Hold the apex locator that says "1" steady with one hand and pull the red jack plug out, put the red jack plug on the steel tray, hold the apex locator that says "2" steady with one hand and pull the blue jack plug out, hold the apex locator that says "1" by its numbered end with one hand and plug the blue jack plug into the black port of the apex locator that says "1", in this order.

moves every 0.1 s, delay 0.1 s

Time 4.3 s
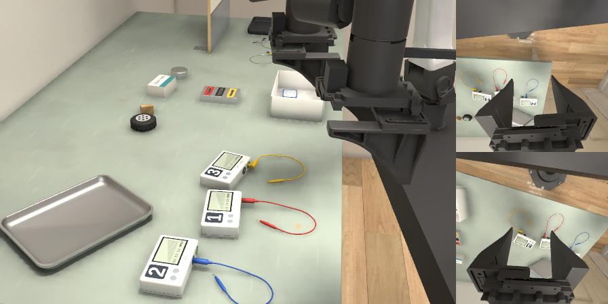C530 R540588453500600499497499400075 L549581384500600499494499400075

hold
R499501499499501501500 L497504502501503500500
R496504498497502502500 L492511505502508500500
R494507495496502504500 L485518510504514501500
R491508493495503505500 L477522514505520503500
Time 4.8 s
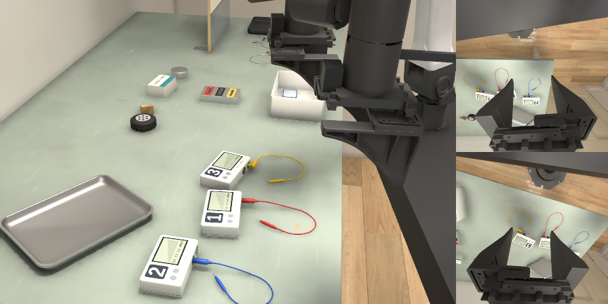C530 R538590452498600497496497400075 L546584386499600504487504401075

R487510492494503506500 L470525518508525506500
R484513490494503507460 L466527521510529508500
R482518488493503508460 L463528522511532509500
R480522487492504509460 L463529521510533509500
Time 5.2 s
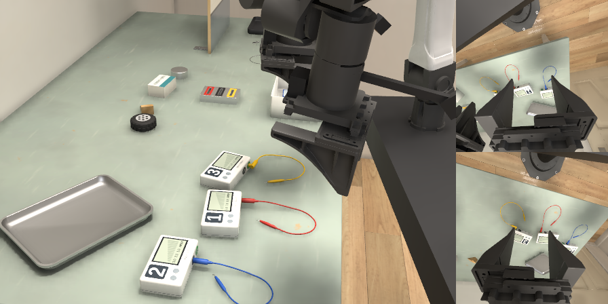C530 R532595448490599491494490401045 L534592393492598518452512413075

R478527485492504508475 L461528523511534509500
R478531485492504508500 L458525526512534510500
R477531485492504507500 L457523527512534511500
R479530487492504507500 L457522528512533512500
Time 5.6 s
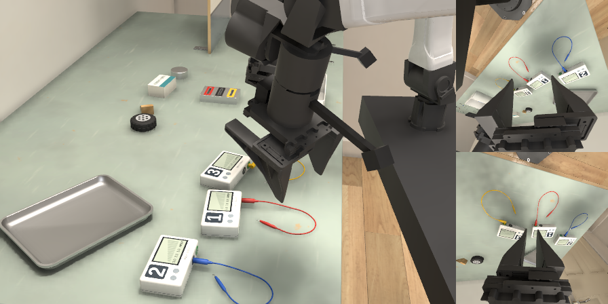C530 R524604443477596481492479403020 L519601402491593536418514444075

R481528489493503506500 L459523527512533511500
R484525491494503506500 L460524526512533511500
R486521491494503505500 L463523523511531509500
R490517493495502504500 L470521519509527507500
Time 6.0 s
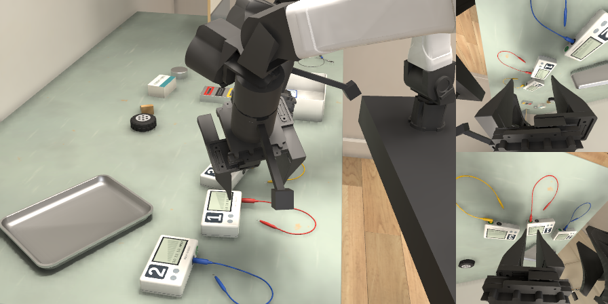C530 R517612439467591474491470405020 L506610412498586551401507485075

R493514495496502502500 L478516514506520505500
R495512497 L485513508504514503500
R497510498498501500500 L491509504503508501500
L494507503502505500500
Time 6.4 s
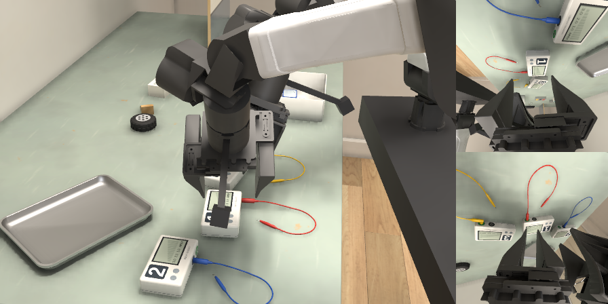C530 R514615437463589472492467406020 L499614416504582557400501505075

R500507500499501499500 L497505502501503500500
hold
hold
hold
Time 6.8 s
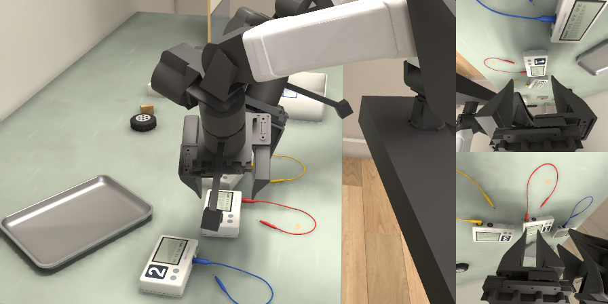C530 R513615436463588471492466406020 L499614416505582557400500508075

hold
R500512502499500497500 L501514504500502499500
R498520503498499496500 L503525509501503499500
R493526502497498495500 L500534510502503500500
R489528498497497495500 L500538510502504500500
R492528492497496495500 L501538508
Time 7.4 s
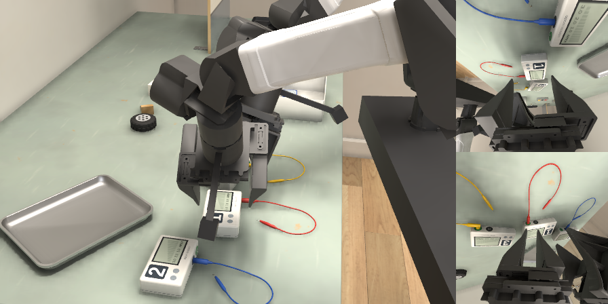C530 R512622437467589469492464407020 L498621418505581558400499509075

R494524487498496496500 L503535506
R495518489498497497500 L505529503
R495513491 L505523502
R496509493499498499500 L505517501
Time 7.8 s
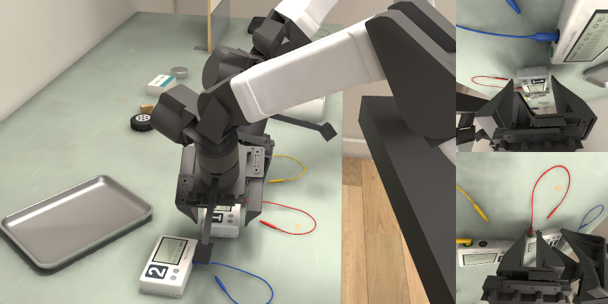C530 R511630434474590466492463407020 L498631420506581559401499511075

R497507494499498499500 L505514501
R497504495
hold
hold
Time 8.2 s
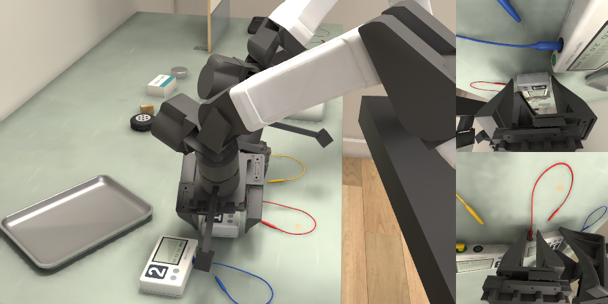C530 R510632434475591466492463407020 L498632420505581559401499511075

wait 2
R497502500499499500500
R496504503499500499500
hold
R496502502499500500480 L504509501500501498470
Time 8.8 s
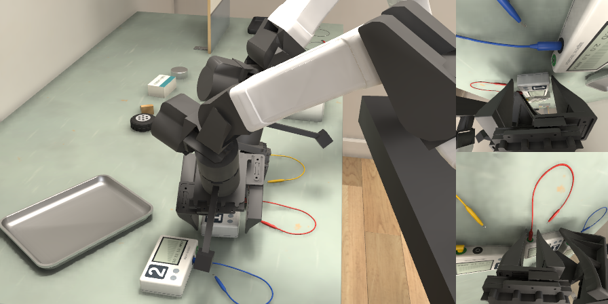C530 R510633434476591466492463407020 L498632420505581559401499511075

R497500501500500500500 L503506501500501499500
R498500500 L502502501
L501502501500500500500
hold
R498500501
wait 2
R500501501 L511518492495500496500
R502501502500498500500 L520533483489500492500
R510501500500498498500 L526547473484499489500
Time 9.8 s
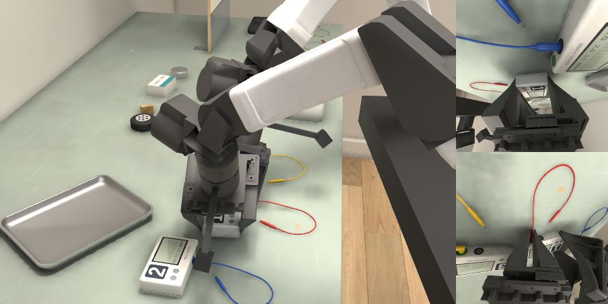C530 R510633435476591466492463407006 L498633420505581558401499511060

R521501498500498494500 L531560463480498487500
R534503499500498489500 L535572453475497486500
R549505499501497483500 L537583444470496486500
R562505499501496478500 L537591436467495486500
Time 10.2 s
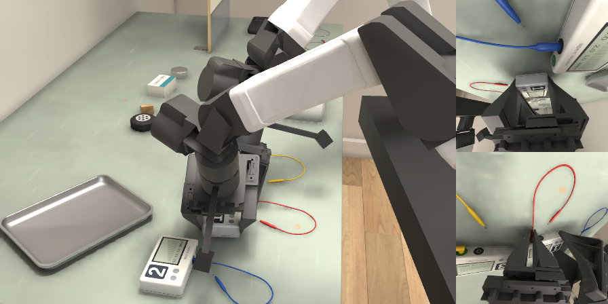C530 R512633434476591465492463408006 L498634419505582558401499511060

R575505500501495473500 L535596431465494487500
R583503499500494469500 L530596431465493489500
R585502498499494468500 L523594432466492491500
R556497497499497479500 L519593433466492493500
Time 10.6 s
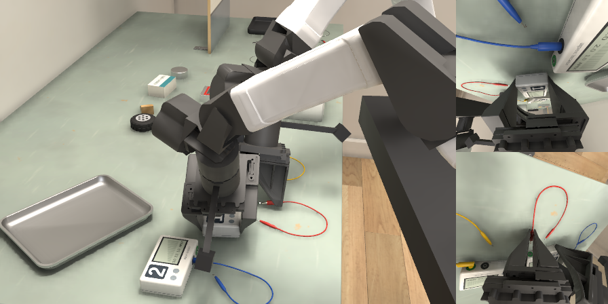C530 R530634433499593464489464407006 L497634419504582557400499509060

R525491496497500491500 L518593433
R510490495497501498500 L517593432467493493500
R503490493496501501500 L516593433467493494500
hold
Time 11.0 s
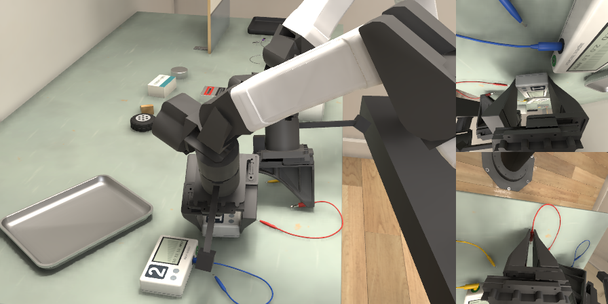C530 R535632432504592462487463408006 L497634419504582557400499508060

R501495495
hold
hold
R496485496499499504500 L520585439470494492500
R489473495500497509500 L522576447473495491500
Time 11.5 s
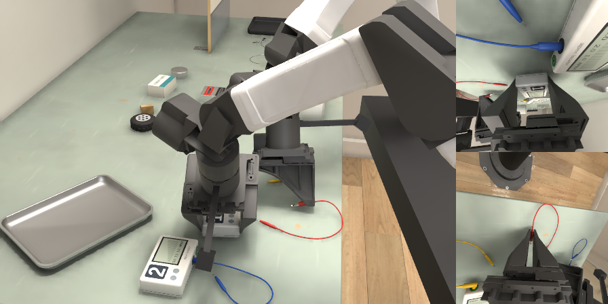C530 R535631431503592461487462408006 L497634419504582557400499508060

R483459496501496513500 L522567455477496491500
R478449496502496517500 L521557464481497491500
R477441497502497519500 L518546472485498492500
R477437497502496521500 L514534480490499494500
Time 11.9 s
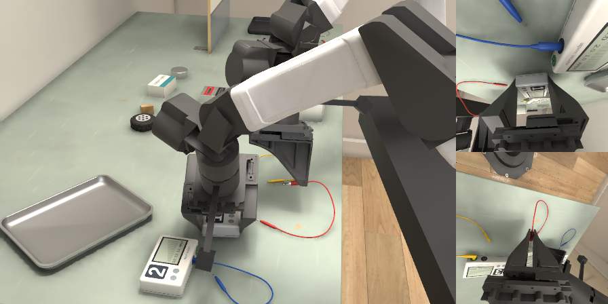C530 R529616430489592464497463407006 L497633419504582557400499509060

R477435499503496521500 L508520489494500497500
R475436500503496521500 L504509497498500499515
R470442499504496519500 L501507496498500499500
R465449498505496518500 L501505496498500500500
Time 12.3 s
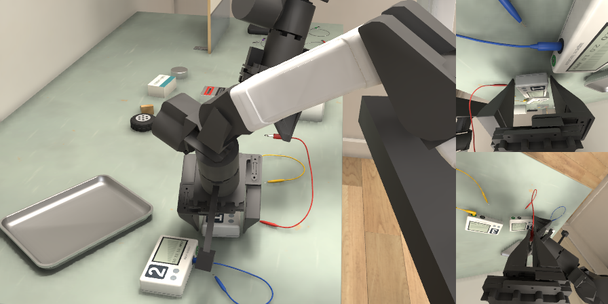C530 R519595430468589467510468406006 L497633420504581558400499509075

R457452498505496519500 L499491497499500501500
R449457499504497519500 L495473496500499502500
R443464498503497519500 L495456494501500503500
R440470497503497518500 L490446490502500504500
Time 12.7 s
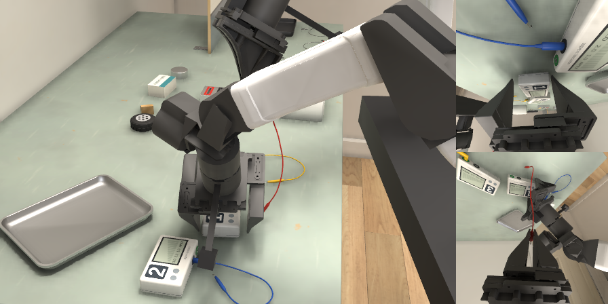C530 R502578429448579468521476405006 L498629418505582557400501509075

R436476497504497518500 L480456477502502503500
R434480497504497518500 L471474465502504502500
R435483497503497517500 L467487455502505502500
R435484497503498516500 L467497453502505501500
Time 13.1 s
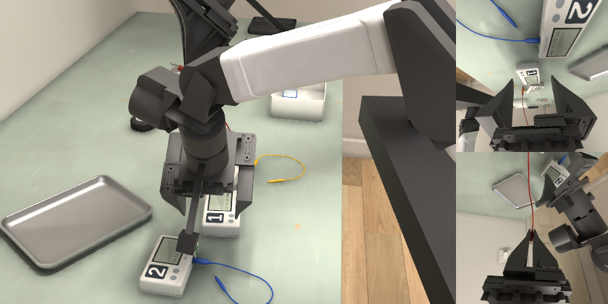C530 R479570428434568468529485406006 L489617406504581558401497512075

R433489496503498516500 L472504455502505499500
R434498495504497514500 L477507460501505498500
R441516496504496510500 L484507470501504498500
R451534498505496505500 L489504480501502499500
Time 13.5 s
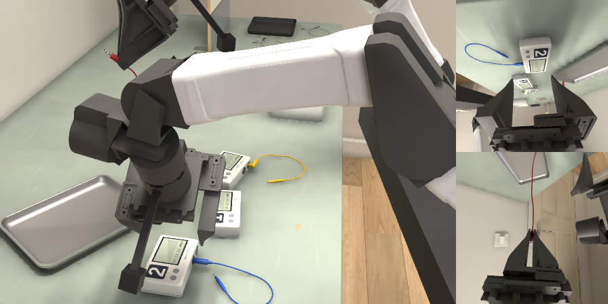C530 R456567425423555467535494407006 L480618392508581558402496518075

R467554502505497498500 L493502488501501500500
R481568505506499493500 L495501494
R492572506505499490500
R496569504505499491500
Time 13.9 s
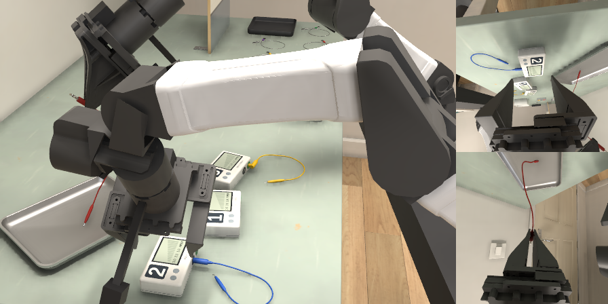C530 R447588425427561469537498407006 L478617388507581559402495519075

R500573503505499490500
R503576502505499489500
R503571503504500489500
R500563504504500490500
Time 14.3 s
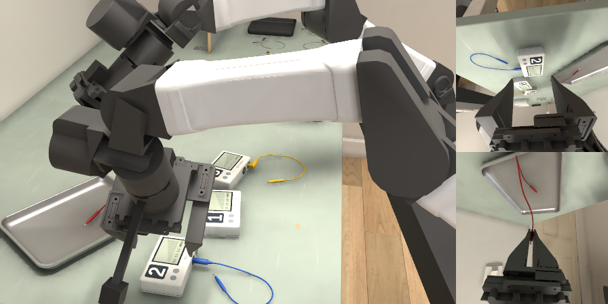C530 R448610426435570472538498407006 L478617388507581559402495519075

R500549503503500493500
R499534503502500495500
R499517503
hold
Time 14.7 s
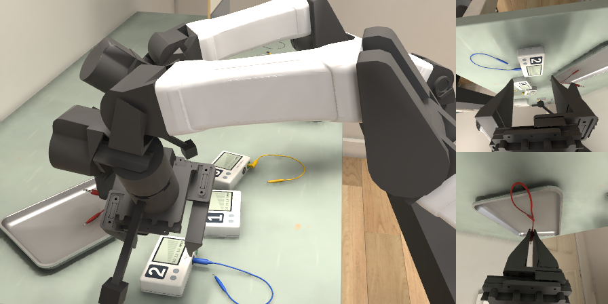C530 R448624426440576474537498407006 L478617388507581559402495519075

R498504502
hold
hold
hold
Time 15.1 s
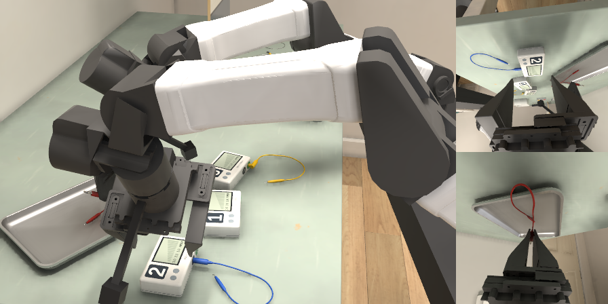C530 R448624426440576474537498407006 L478617388507581559402495519075

hold
hold
hold
R504515495501500499500
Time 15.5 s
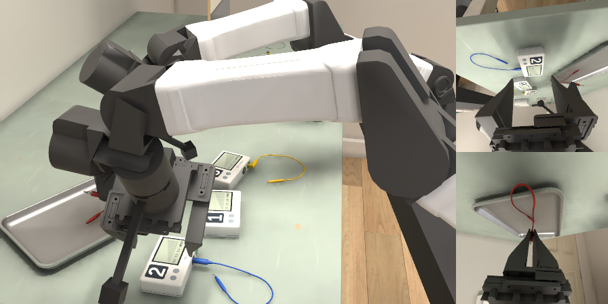C530 R448624426440576474537498407006 L478617388507581559402495519075

R509526488501501498500
R510532488
R508528487
R504521489
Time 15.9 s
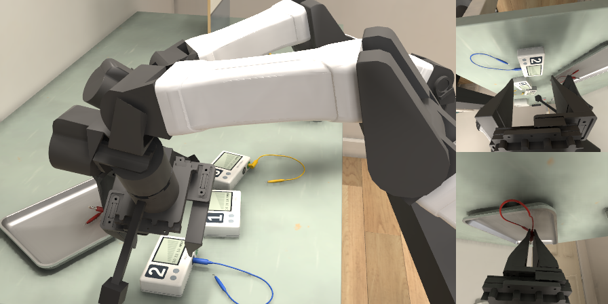C530 R451631422441577475536498407006 L478617388507581559402495519075

R502519492
R503518497
R504517499501500498513
hold
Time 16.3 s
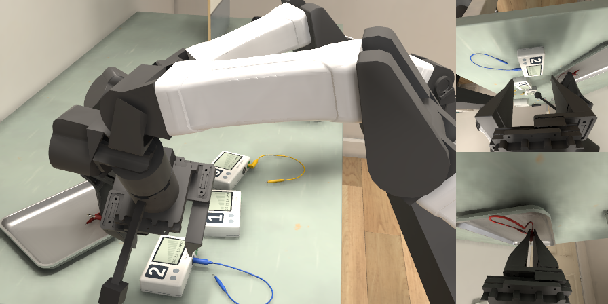C530 R450632420440575474537498407006 L478617388507581559402495519075

R504516500
hold
hold
hold
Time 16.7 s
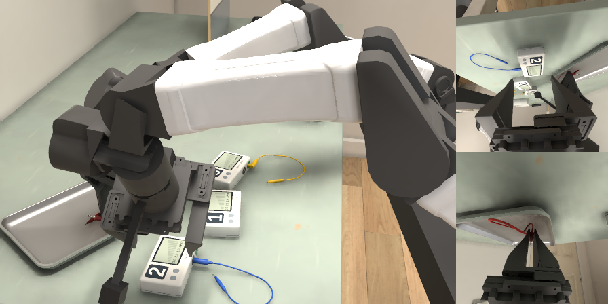C530 R450632420440575474537498407019 L478617388507581559402495519075

R504515500
hold
hold
hold
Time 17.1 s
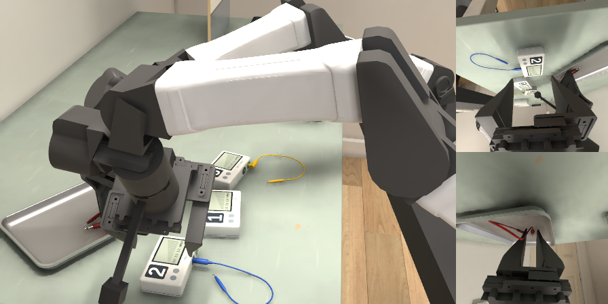C530 R450632420440575474537498407019 L478617388507581559402495519075

hold
hold
hold
hold
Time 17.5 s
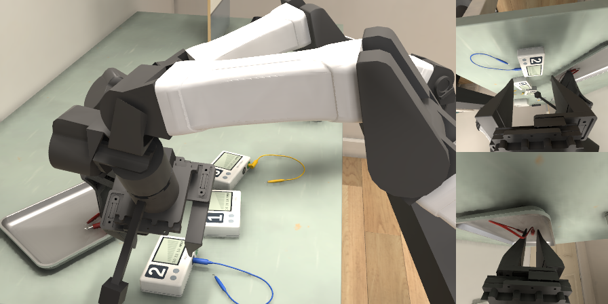C530 R450632420440575474537498407019 L478617388507581559402495519075

hold
R502491498500501500500
R501467495498501501500
R505448494497502501500
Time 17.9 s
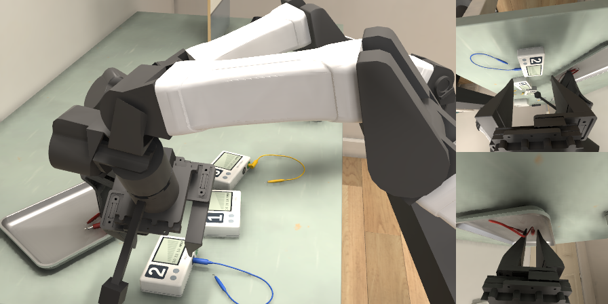C530 R451631420440576475537498407019 L478617388507581559402495519075

R509434491495504500500
R519438485491507498500
R530449479487509496500
R539465477486511493500
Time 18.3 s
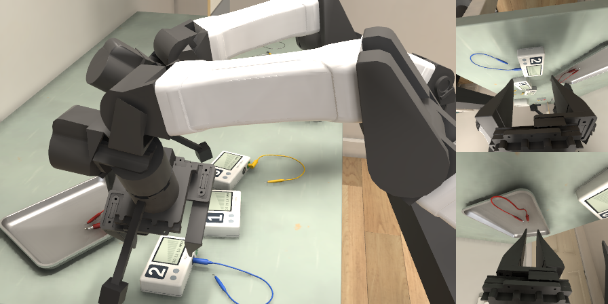C530 R458617417444578473529488405019 L478617388507581559402495519075

R543480478486512491500
R543492478486513490500
R546500480487513489500
R545500480487513488500
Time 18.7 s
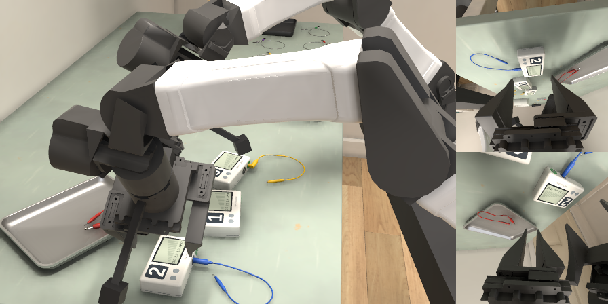C530 R474613409449580469510469405019 L478617388507581559402495519075

R543497479487513489500
R539497479487512491500
R535498481488511493500
R526498485490508495500
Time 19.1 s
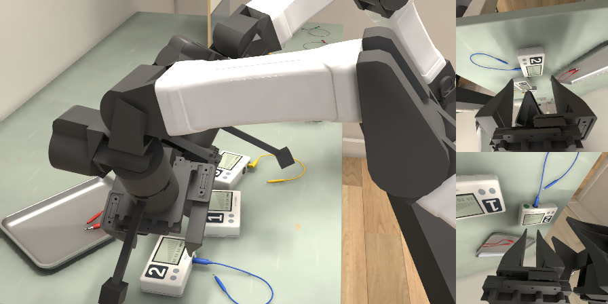C530 R488616403455582465490457410019 L478617388507581559402495519075

R517497489493505497500
R510496493495503498500
R508496495
hold
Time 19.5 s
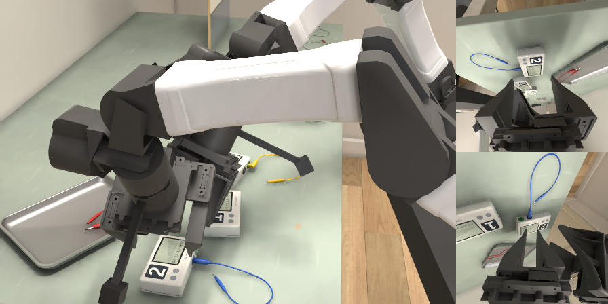C530 R493617401456582464483453414019 L478617388507581559402495519075

hold
hold
hold
hold
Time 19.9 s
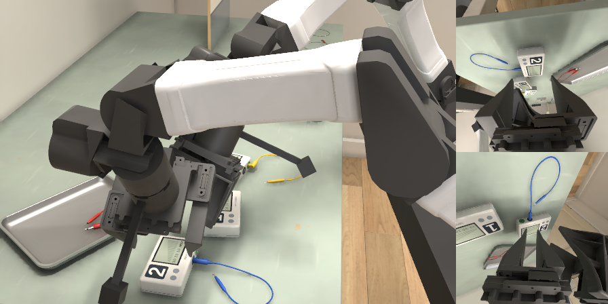C530 R493618401457582464483453414019 L478617388507581559402495519075

hold
hold
hold
hold
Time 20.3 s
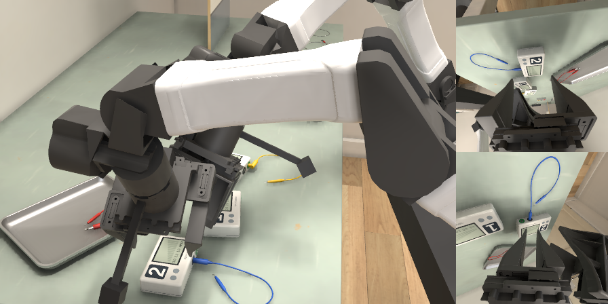C530 R493618401457582464483453414019 L478617388507581559402495519075

hold
hold
hold
hold
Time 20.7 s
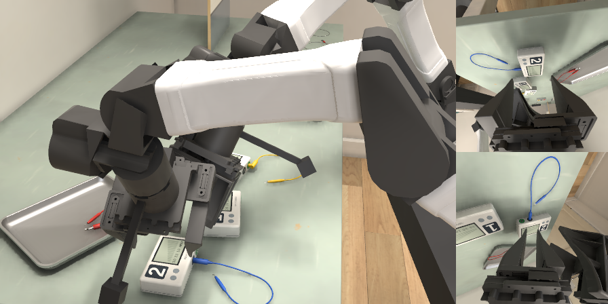C530 R493618401457582464483453414019 L477617388507581559402495519075

hold
hold
hold
hold
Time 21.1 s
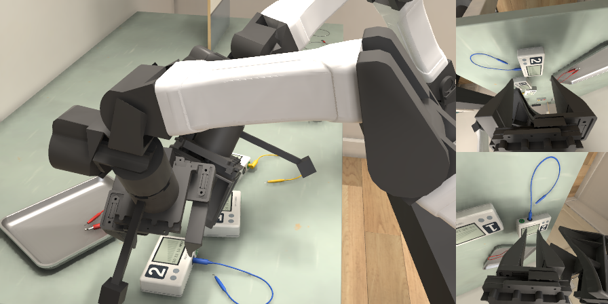C530 R493618401457582464483453414019 L477617388507581559402495519075

hold
hold
hold
hold
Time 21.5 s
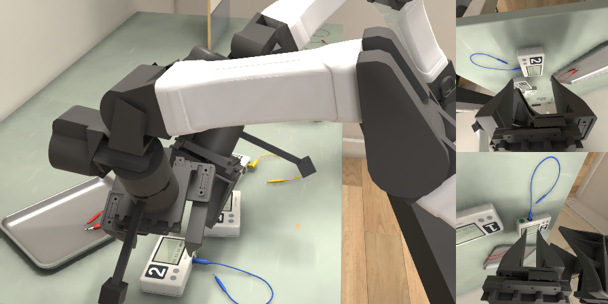C530 R493618401457582464483453414019 L477617388507581559402495519075

hold
hold
hold
hold
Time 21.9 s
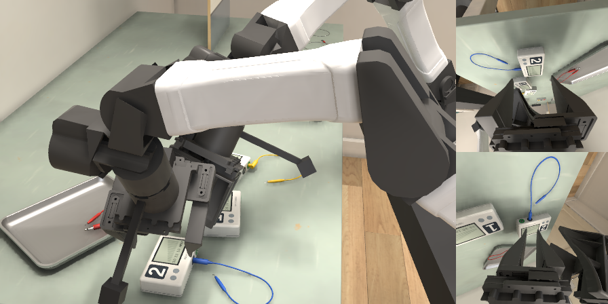C530 R493618401457582464483453414019 L477617388507581559402495519075

hold
hold
hold
hold
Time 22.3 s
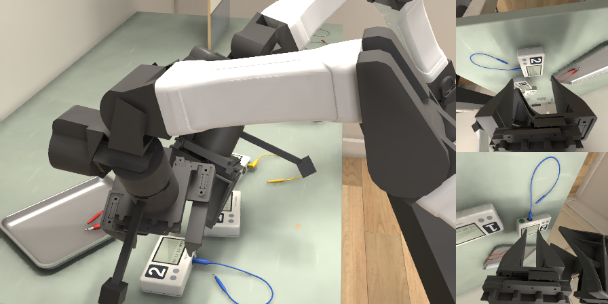C530 R493618401457582464483453414019 L477617388507581559402495519075

hold
hold
hold
hold
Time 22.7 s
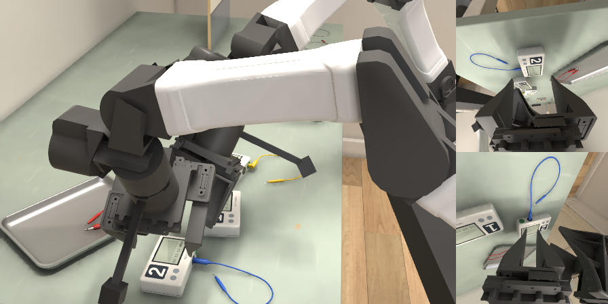C530 R493618401457582464483453414019 L477617388507581559402495519075

hold
hold
hold
hold
